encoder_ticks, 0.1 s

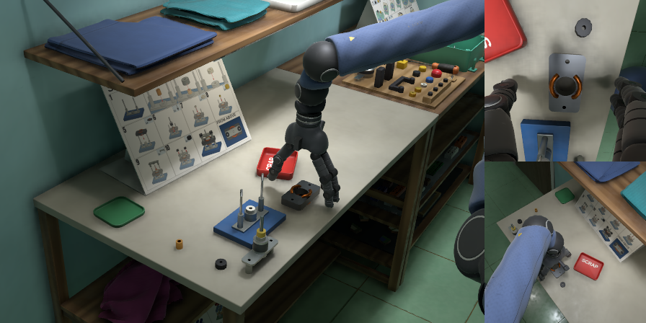R joints 28 130 -38 123 -66 26 -36, 356 -720 46, 1 0 -100, -79 61 -1, 152, tips 0 -89 178, 15 88 179, -15 88 179. Torso joints 371. Base. Camera 592 629 904, -5 -86 -50, -100 4 3
2362,3528,1614,3451,1298,2343,1643,152,0,-89,178,15,88,179,-15,88,179,371,0,0,2048

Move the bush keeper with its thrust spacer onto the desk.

2362,3528,1614,3451,1298,2343,1643,152,0,-92,177,15,90,178,-15,90,178,371,0,0,2048
